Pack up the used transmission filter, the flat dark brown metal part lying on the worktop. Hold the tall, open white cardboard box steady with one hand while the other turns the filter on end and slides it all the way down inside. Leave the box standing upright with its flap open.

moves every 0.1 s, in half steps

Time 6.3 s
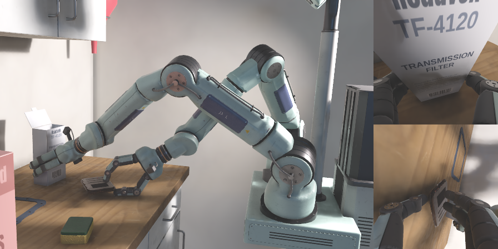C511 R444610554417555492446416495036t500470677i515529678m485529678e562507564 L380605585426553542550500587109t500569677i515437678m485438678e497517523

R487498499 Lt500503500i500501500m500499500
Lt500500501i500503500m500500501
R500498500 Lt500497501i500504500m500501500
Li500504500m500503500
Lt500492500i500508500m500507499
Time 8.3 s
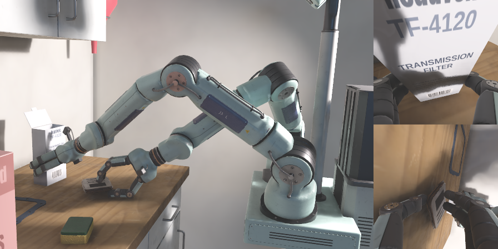C511 R439609551416554505446416503036t500470677i515529678m485529678e570520549 L380605585426553542550500587105t500567676i515438678m485441678e497517523

hold
R499500502t500502500i500499500m500499500 L502500499500504500500
Rt500505500i500495500m500495500 L506500498500508500500
R499500502t500505500 L510502497502512499500
Rt500505500i500495500m500495500 L514500498502516499500
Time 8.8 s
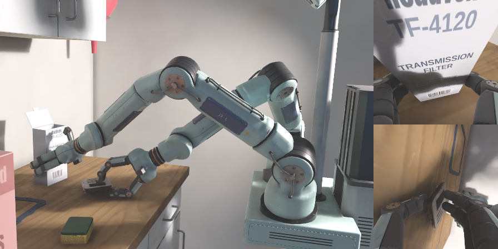C511 R439610552416554505446416503031t500473677i515526678m485526678e569520549 L381605585428553545553500585105t500567676i515438678m485441678e495518517

Rt500505500i500495500m500495500 L516500498500520500500
Rt500505500i500495500m500495500 L516500498500522500500
Rt500505500i500495500m500495500 L516502498501522498500
Rt500505500i500495500m500495500 L514500496501520498500
Rt500505500i500495500m500495500 L512500497502516499500
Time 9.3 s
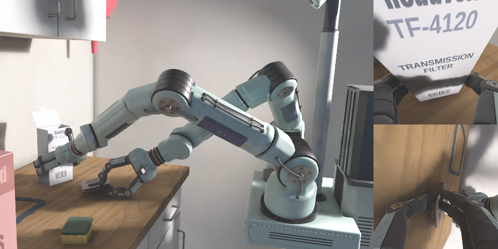C511 R439610552416554505446416503015t500481677i515519678m485518678e569520549 L385605584438554557568500574105t500567676i515438678m485441678e492528497

Rt500499500i500501500m500495500 L510500497502514499500e490560432
Rt500503499i500498499m500498499 L510498497502512499500
Rt500506497i500496498m500497498 L505498495502510499500
Rt500508497
Ri500495499m500496499
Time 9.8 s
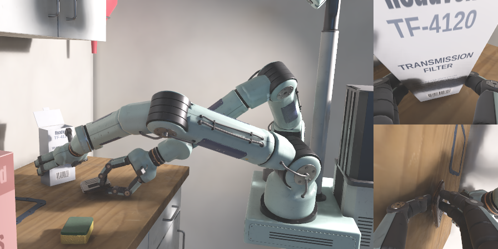C511 R439610552416554505446416503012t500482676i515517678m485517678e569520549 L387605583443553563574500567105t500567676i515438678m485441678e490539485

Rm500495498
R500500500
hold
R504496501t500509496i500493497m500491497
R513488501499500498500t500517493i500487495m500486495
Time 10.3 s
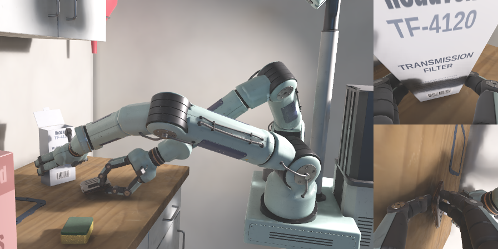C511 R439609552416554505446416503012t500483676i515517678m485517678e569520549 L387605584444553563574500567105t500567676i515438678m485441678e490540485

R520478499498500499500t500523489i500482492m500481492
R531466498496500499500
R541452499493500498500t500520490i500482492m500481492
R549436505489500499500t500519491i500481492
R545426515487500497500
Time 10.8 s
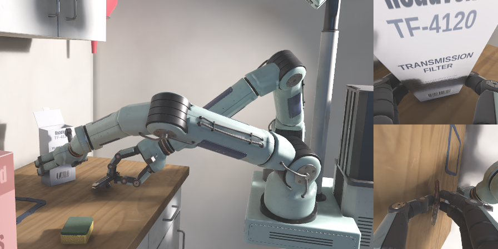C511 R448599552417555501445417507008t500486674i515517678m485516678e578509555 L387605584444553563574500567105t500567676i515438678m485441678e490540485

R533424528482500496500
R518426537478500496500
R508428545476498496500
R502430547476498496500
R499432550476498496500
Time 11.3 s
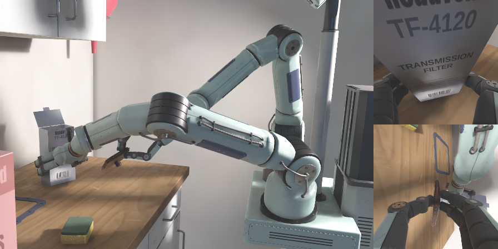C511 R453582560419557491442421521008t500486674i515517678m485516678e579487582 L387605584444553563574500567105t500567676i515438678m485441678e490540485

R495432551476498496500
R490430556474500495500t500517493i500480491
R489430557472500495500
R489436553474498497500
R488442549476498496500
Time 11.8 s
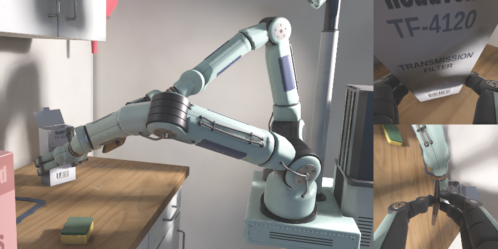C511 R451565573421557477439431538008t500486674i515517678m485516678e577477616 L387605584443553563574500567105t500567676i515438678m485441678e490539485

R487446545478498496500
R484450542479498498500
R483454536481498499500
R484458533483498498500
R484458531482498496500
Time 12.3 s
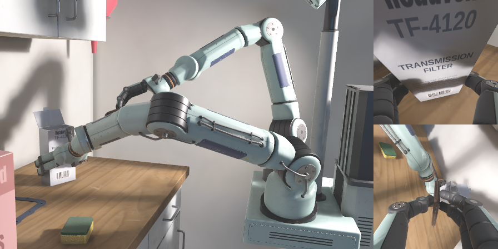C511 R446551584423554465436442550008t500486675i515517678m485516678e576478638 L387605584443553563574500567105t500567676i515438678m485441678e490539485

R477458531481500497500e491510550 L502500499
R469456529481500497500i500479491m500480491e488510539
R466456526481498497500e483512529
R455456525479498498500e473514522
R432454518475498499500e449520512
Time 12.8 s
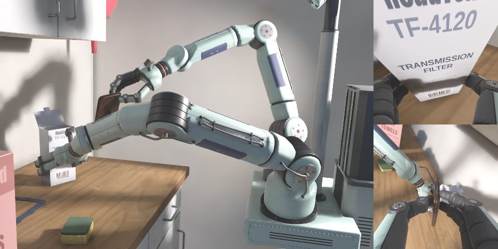C511 R438540592425549455434454559008t500486675i515517678m485516678e572480647 L388605584443553563574500567105t500567676i515438678m485441678e490539485

R410460506475498499500e426528503
R400474490481500497500e412536491
R403486479485500498500e412538480
R414492472490500501500
R423496475492500502500
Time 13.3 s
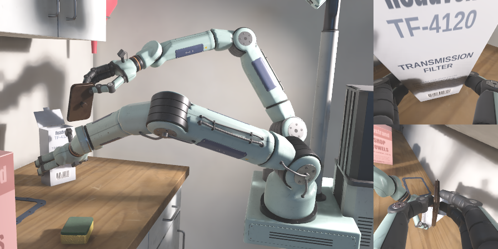C511 R417534589427544447432465564008t500486675i515517678m485516678e551489643 L388605584443553563574500567105t500567676i515438678m485441678e490539485

R434498479492500502500
R443498482492500500500
R454498483
R466498489t500517493i500479490
R484498494499502502500
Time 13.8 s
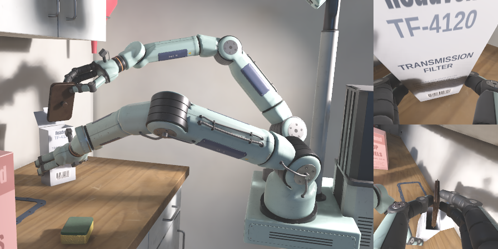C511 R400534584428542445431469566008t500486675i515517678m485516678e538497637 L387605584443553563574500567105t500567676i515438678m485441678e490539485

R496498499
hold
hold
R499508498501502502500
R499518498501502504500
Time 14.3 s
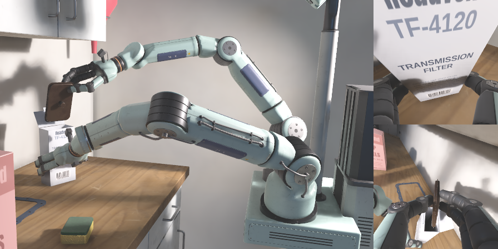C511 R400534584427541445433469567008t500486675i515516678m485516678e538497637 L388605584443553563574500567105t500567676i515438678m485441678e490539485

R497526503496502501500
R491530511490502494500
R488534516487500489500
R486532516486500487500
R486532516486500487500
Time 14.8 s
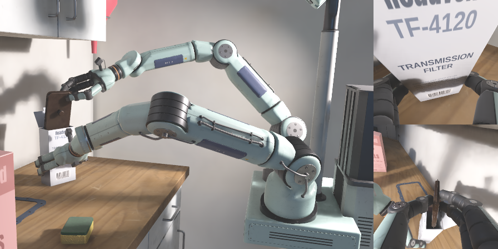C511 R397542586429541443432478570008t500485675i515516678m485516678e534501641 L388605584443553563574500567105t500567676i515438678m485441678e490539485

R486530516485500490500
R486534518485500490500t500516494
R486534518485500490500
R488540516487500489500
R491542511490500492500
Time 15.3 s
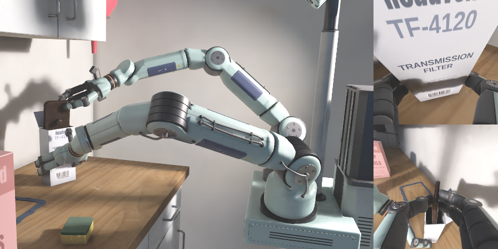C511 R394552590433540438430494572008t500484676i515515678m485515677e528509644 L388605584443553563574500567105t500567676i515438678m485441678e490539485

R497544505498500499500t500518492
R504540499504500507500
R509534494507500511500
R509528494506500509500
R507522496506500507500
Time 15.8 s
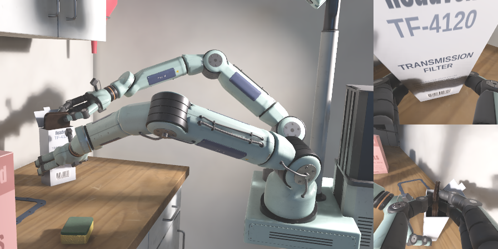C511 R394562590431539439431490571008t500484676i515515678m485515677e526511649 L388605584443553563574500567105t500567676i515438678m485441678e490539485

R506516498504500505500
R504508499
hold
hold
Rt500514495i500485494m500486494
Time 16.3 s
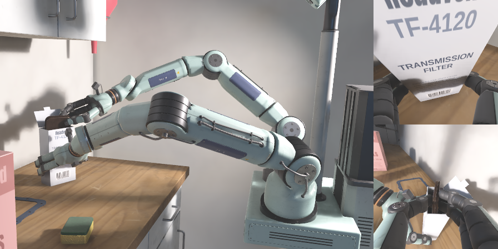C511 R395564590431539439431488571008t500484676i515515678m485515677e527512650 L388605584443553563574500567105t500567676i515438678m485441678e490539485

Rt500505498i500495498m500495498
Rt500499500i500501500m500501500
hold
Rm500501500
Rt500499500i500501500
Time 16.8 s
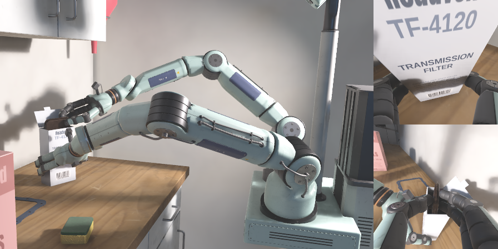C511 R395564590431538439431488571012t500482676i515517678m485517678e527512650 L388605584443553563574500567105t500567676i515438678m485441678e490539485

R500500500t500498500i500502500m500502500
Rt500497500
Ri500502500m500502500
Rt500498500m500502500
hold
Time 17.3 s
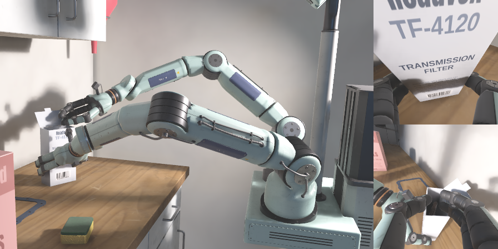C511 R395564590430538439431488571017t500479676i515519678m485519678e527512650 L388605584443553563574500567104t500567676i515439678m485441678e490539485

hold
hold
hold
R507490502t500496500i500504500m500504500 Lt500497501i500503500m500503500
R512478505t500492500i500508500m500507500 Lt500499500i500500501m500500501
R519464507t500490500i500510500m500510500 Lt500501500i500499500m500499500
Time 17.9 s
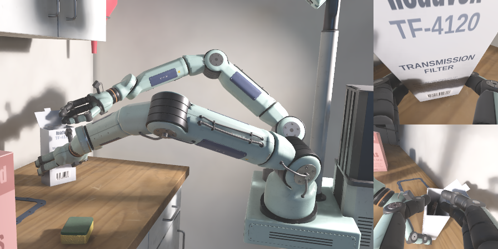C511 R396562590430538439431488571025t500475676i515523678m485523678e528510651 L388605584443553563574500567106t500568676i515439678m485441678e490539485

R525460508t500489500i500511500m500511500
R534456511t500489500i500511500m500512500 L506498492t500501500i500499500m500499500
R542456516t500489500i500512500m500512500 L514494484t500501500i500499500
R547460520t500491500i500510500m500510500 L524490473t500505500i500495500m500495500
R550468524m500506500e549462512 L532488464t500508500i500491500m500490500
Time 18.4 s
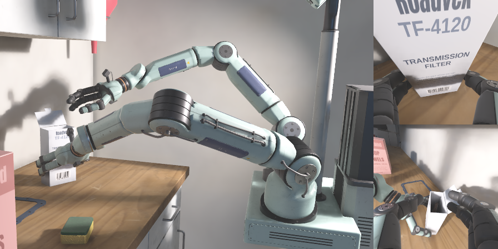C511 R404552593430538439431487571056t500460676i515539678m485539678e538501653 L389604581443553563574500567109t500570676i515437678m485439678e493537482

R549476526e547466512 L540482456t500509500i500489500m500487500
R546480525e543472515 L547472450t500509500i500489500m500487500
R541484522e538478517 L545460451t500510500i500489500m500488500
R536488519e533482514 L542456456t500506501i500489500m500489499
R529490515e528486511 L535458461t500508501i500489500m500490500
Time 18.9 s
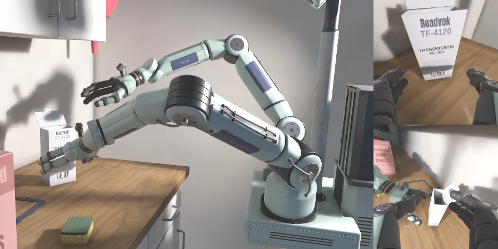C511 R415546599430538439431487571064t500456676i515543678m485543678e549494657 L400597570443553563574500567143t500585676i515420678m485420679e503528470

R523492510e521490509 L528462467i500492500m500491500
R514494507 L522468473t500504500m500495500
L518476481
L509486489
hold
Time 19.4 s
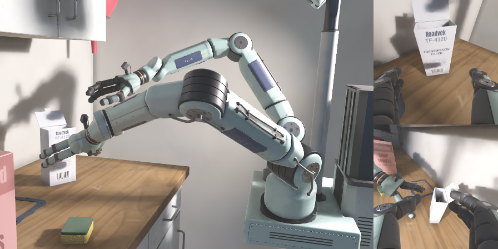C511 R420545601430538439431487571064t500456676i515543678m485543678e552493659 L407589562443553563574500567152t500592677i515410678m485409678e510524464

hold
hold
hold
hold
hold
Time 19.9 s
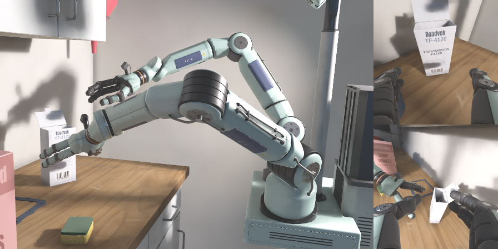C511 R420545601431538439431488571064t500456676i515543678m485543678e552493659 L407589562444553563574500567152t500592677i515410678m485409678e510525463

hold
hold
hold
hold
hold
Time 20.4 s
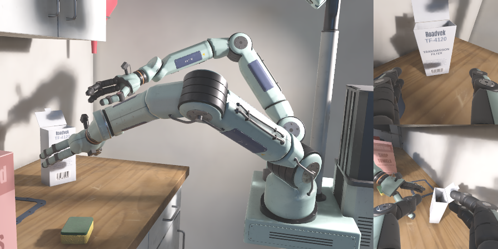C511 R419545601431538439431488571064t500456676i515543678m485543678e552493659 L407589562444553563574500567152t500592677i515410678m485409678e510525463

done
